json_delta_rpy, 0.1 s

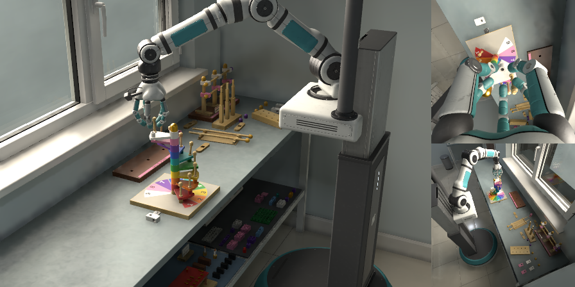R 553 430 1038, 0 0 -100, 32 -95 0, 39, tips 0 -27 146, 26 -8 147, 16 22 146, -16 22 147, -26 -9 147. Base. Camera -553 2126 1865, 41 -81 -41, -89 -45 0

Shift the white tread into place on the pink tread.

{"arm": {"position": {"x": 0.2, "y": -0.1, "z": -2.4}, "grip": 0.25}}
